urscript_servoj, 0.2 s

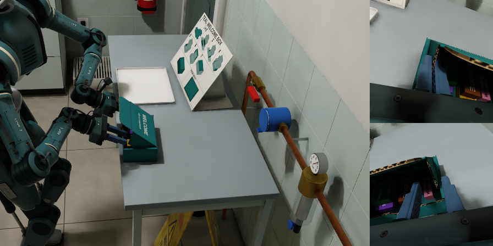R joints 37 40 -87 123 -25 -77 92, 434 -97 887, 90 10 -43, 8 -99 -6, 32. L joints 51 26 -102 113 -17 -97 110, 447 82 873, 90 13 -42, 18 -98 8, 2. Torso joints 439. Base. Camera 561 -1388 1948, 5 80 -60, 100 -1 7
servoj([0.6485, 0.6992, -1.5187, 2.1432, -0.4435, -1.3370, 1.6080]) # right
rq_move(180) # right
servoj([0.8969, 0.4535, -1.7878, 1.9649, -0.2946, -1.6944, 1.9227]) # left
rq_move(250) # left
set_torso([0.439])
set_base([0.000, 0.000, 0.0000])

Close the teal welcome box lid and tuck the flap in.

servoj([0.7785, 0.8940, -1.5575, 2.2367, -0.2443, -1.1727, 1.4432]) # right
rq_move(173) # right
servoj([0.8957, 0.4548, -1.7892, 1.9622, -0.2926, -1.6883, 1.9240]) # left
rq_move(254) # left
